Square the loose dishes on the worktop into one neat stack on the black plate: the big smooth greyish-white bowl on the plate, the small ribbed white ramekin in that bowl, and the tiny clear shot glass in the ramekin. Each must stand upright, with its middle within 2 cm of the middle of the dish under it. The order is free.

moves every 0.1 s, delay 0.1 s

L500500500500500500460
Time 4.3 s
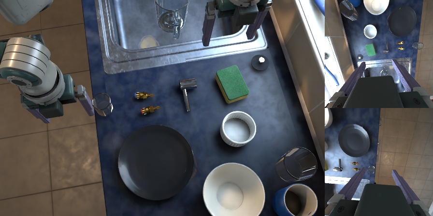C570 R448672304500600500402500483080e394616318 L530655339500600500401500483080e531598395

R496500497 L501506499498501499460e501507503
R490500492 L501514497496503497460
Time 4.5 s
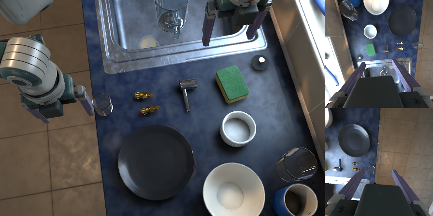C570 R448672304500600500402500483080e394616318 L530656339501600499401500483075e531599395

R482500485 L501527492492506495463
R476500479 L501538488489509493500
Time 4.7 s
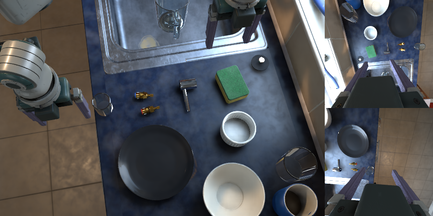C570 R445672301500600500402500483080e391616317 L530661338504600495401503487057e531599397

R473500476 L500543481487511492500
R472500476 L497543473486512491500
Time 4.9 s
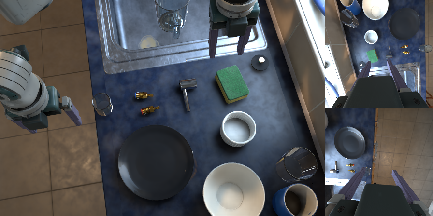C570 R438672295500600500402500483080e387616316 L530671333509598483400509495038e531599397

R475500478 L495541463486512491500
R479500482 L493535455486511491500
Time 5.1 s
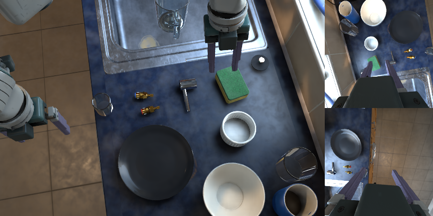C570 R433672291500600500402500483080e383616315 L529680326513595473401514503038e532606396

R486500488 L491529447487509492500
R494500494 L490521443488508493500
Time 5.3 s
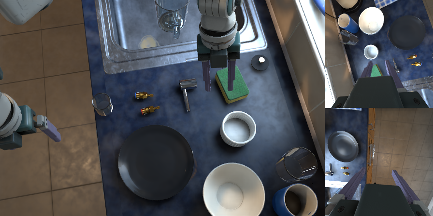C570 R431672289500600500402500483080e381615315 L528684318515593467402519506038e530620392

L489516441490507494500
L489512441491507494500
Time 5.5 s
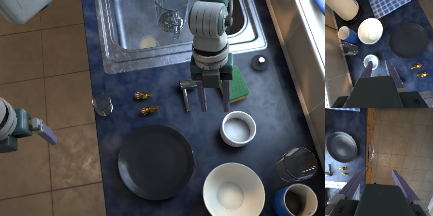C570 R430672289500600500402500483080e381615315 L525687306517590459403523510038e526631385

L488511441492506494500
L488510442492506494500
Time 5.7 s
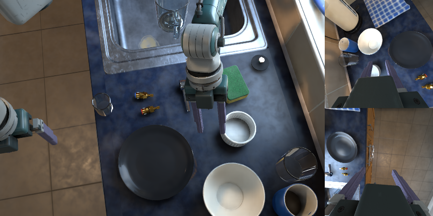C570 R431672289500600500402500483080e381615315 L523689295518587454405527513038e521637377

L489508450492505495500
L492507461494504496500
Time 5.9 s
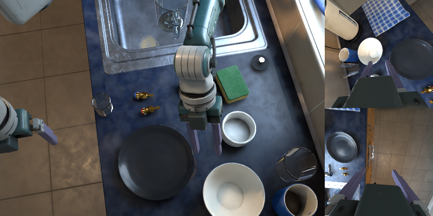C570 R431672289500600500402500483080e381615315 L520691284519584449406531516038e516641370

L496504477496502498500
L499502490
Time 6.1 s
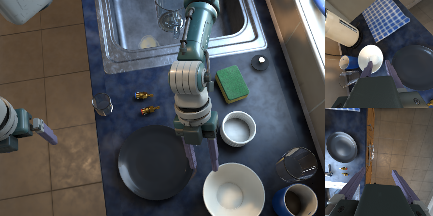C570 R430672289500600500402500483080e381615315 L519692278520582446407533517038e514642366

hold
hold
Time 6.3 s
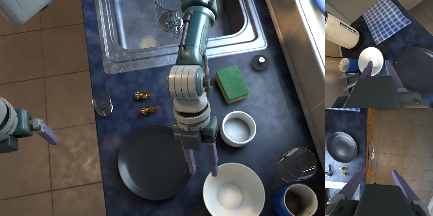C570 R431672289500600500402500483080e381615315 L519692278520581446407533516038e513642366

hold
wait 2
R500502500e500504500 L500503500e502502499
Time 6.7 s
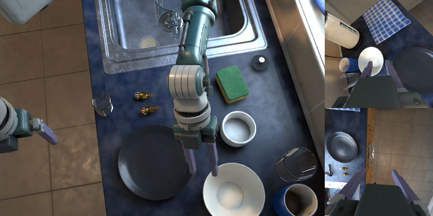C570 R431672289500600500402500483080e381615315 L519692278520581446407533516038e513642366

R500509500e500511500 L500510500e502509499
R500518500e500519500 L500519500e501518500
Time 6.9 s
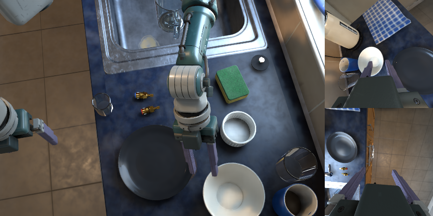C570 R431675289500600500402500483080e381617315 L519695278520582446407533516038e514643366

R500525500e500524500 L500525500e499523500
R500528500e500526500 L500528500e499524500
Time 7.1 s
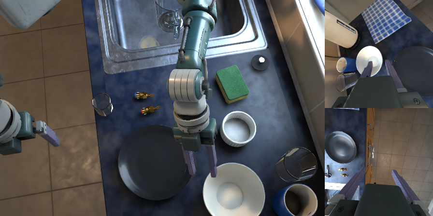C570 R431680289500600500402500483080e381622315 L519700278520582446407533516038e514648366

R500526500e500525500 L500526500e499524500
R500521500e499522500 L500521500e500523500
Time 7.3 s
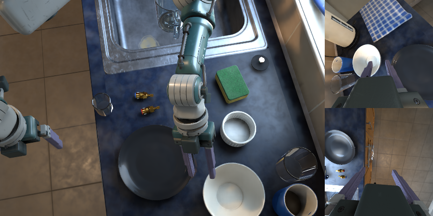C570 R431685289500600500402500483080e381627315 L519706278520582446407533516038e513652366

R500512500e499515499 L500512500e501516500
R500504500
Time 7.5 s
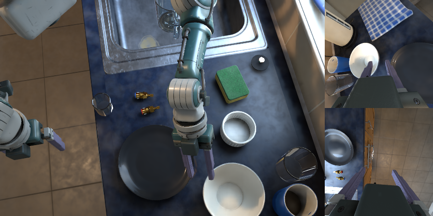C570 R431687289500600500402500483080e381631315 L519707278520582446407533516038e514656366

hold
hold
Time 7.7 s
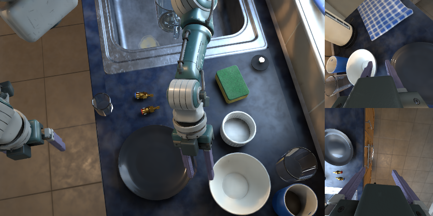C570 R431687289500600500402500483080e381631315 L519707278520581446407533516038e514656366

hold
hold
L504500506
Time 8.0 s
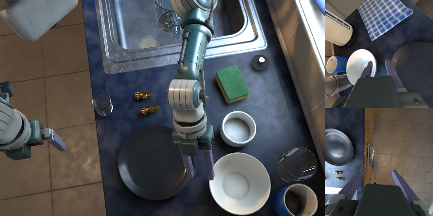C570 R431687289500600500402500483080e381631315 L519707278520582446407533516038e514656366

L508500512
L511500516
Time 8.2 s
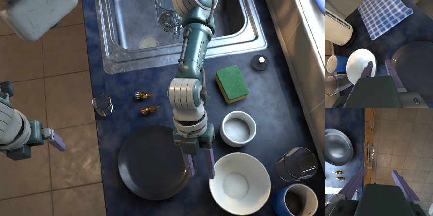C570 R431687289500600500402500483080e381631315 L521707280520582446407533516038e515656368

L509500515
L506500510
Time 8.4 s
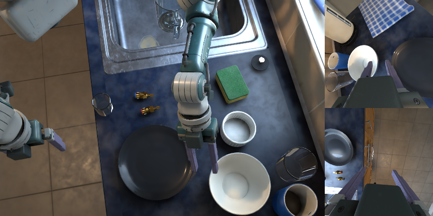C570 R431687289500600500402500483080e381631315 L523707283520581446407533516038e517656371

L502500504
hold
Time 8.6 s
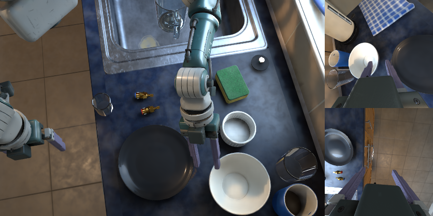C570 R431687289500600500402500483080e381631315 L523707284520582446407533516038e518655372

hold
L502508495
L504516491
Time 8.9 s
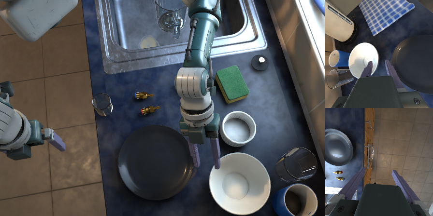C570 R431687289500600500402500483080e381631315 L523707284520582446407533516038e517656371

L505523486
L506524484
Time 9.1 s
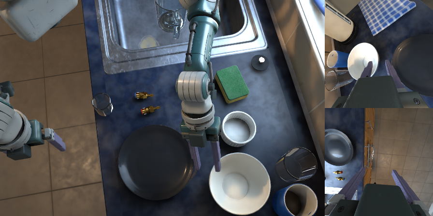C570 R431687289500600500402500483080e381631315 L525713281520582446407533516038e515657369

L506523484
L505519487
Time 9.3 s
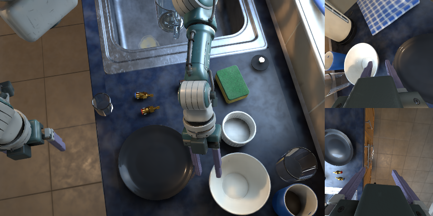C570 R431687289500600500402500483080e381631315 L526716278520582446407533516038e512658365

L502511493
L501504497
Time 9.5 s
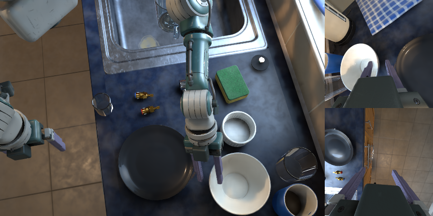C570 R431687289500600500402500483080e381631315 L526720276520582446407533516038e510658362

hold
L500500500500500500462
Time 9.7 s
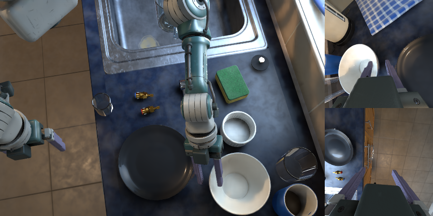C570 R431687289500600500402500483080e381631315 L527720276520582446407533516038e510658362

L500500500
hold
hold
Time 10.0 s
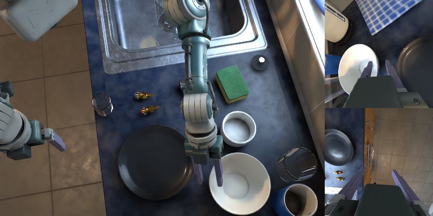C570 R431687289500600500402500483080e381631315 L527720276520582446407533516038e510658362

hold
hold
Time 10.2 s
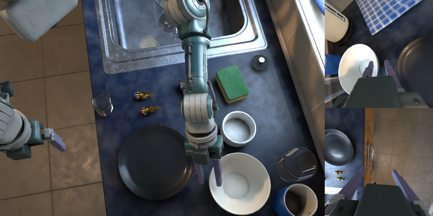C570 R431687289500600500402500483080e381631315 L527720276520582446407533516024e510658362

hold
hold
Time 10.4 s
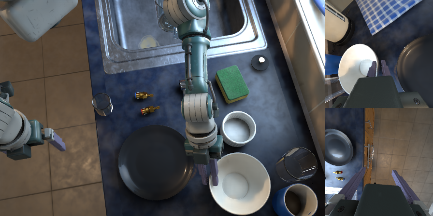C570 R431687289500600500402500483080e381631315 L526720276520582446407533516012e510658362

L500499500
L500494500
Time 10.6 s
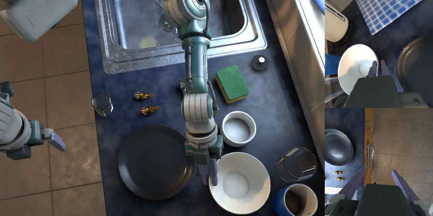C570 R431687289500600500402500483080e381631315 L526720276519582446407533516011e510658362

L500488500
L500479499
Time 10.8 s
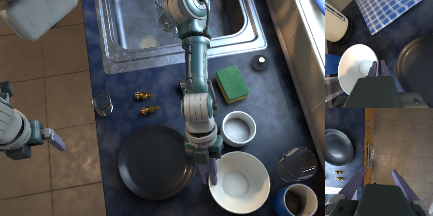C570 R430687289500600500402500483080e381631315 L526719276519582446407533516011e510658363

L499474500
R500500500 L498476500
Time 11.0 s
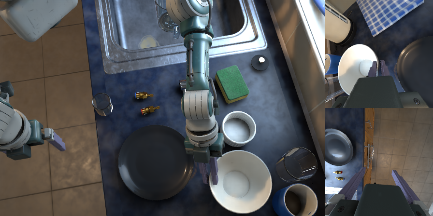C570 R430687289500600500402500483080e381631315 L526714276519582446407533516011e512657363

L498481500
L498490500
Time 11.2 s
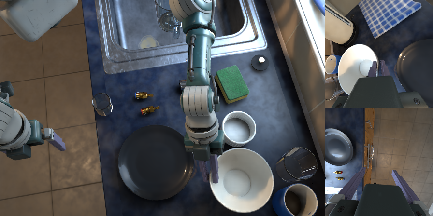C570 R430687289500600500402500483080e381631315 L525710276519582446407533516011e513656364

hold
hold
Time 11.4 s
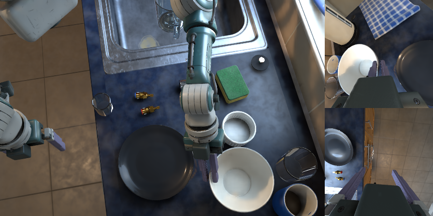C570 R430687289500600500402500483080e381631315 L525709276519582446407533516011e514656364

hold
L501499500500500498500
L499499500
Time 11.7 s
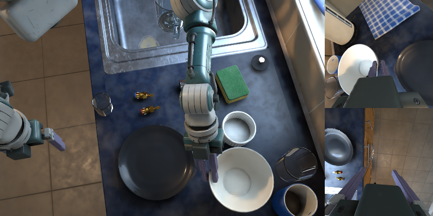C570 R430687289500600500402500483080e381631315 L525709276520582446407533516011e514656364

L492499502
L483499505
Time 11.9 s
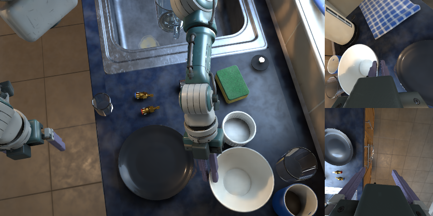C570 R430687289500600500402500483080e381631315 L525709276520582446407533516011e513656364

L469500509
L457501512
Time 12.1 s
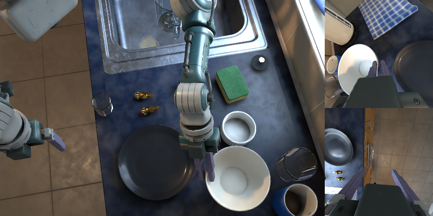C570 R430687289500600500402500483080e381631315 L521709278520582446407534516011e513657366

L449501514500501501500
L448501515
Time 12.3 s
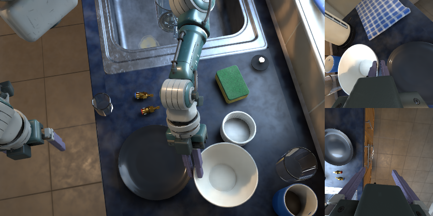C570 R430687289500600500402500483080e381631315 L511709280521582446407534516011e512660367

L447500516
L445501516
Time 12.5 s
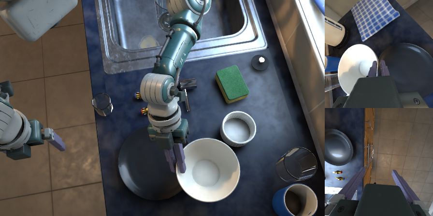C570 R430687289500600500402500483080e381631315 L501710283519582446407533516011e509663367

L446502516
L448504515
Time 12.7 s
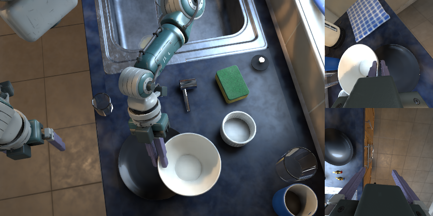C570 R430687289500600500402500483080e381631315 L490710287519582446407533516011e505666367

L459513512
L473521507
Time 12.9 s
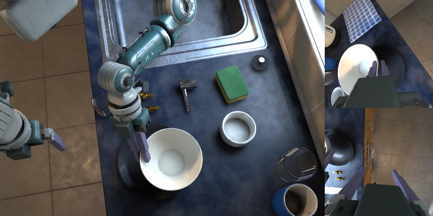C570 R430687289500600500402500483080e381631315 L478712290519582446407533516011e500669367

L488522504
L496516501500500501517
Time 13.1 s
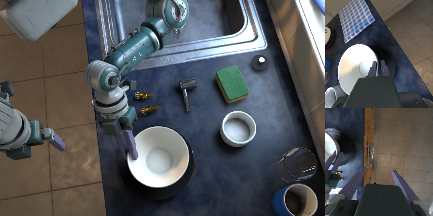C570 R430687289500600500402500483080e381631315 L476716291519582446407532517011e498671367

L500508500
hold
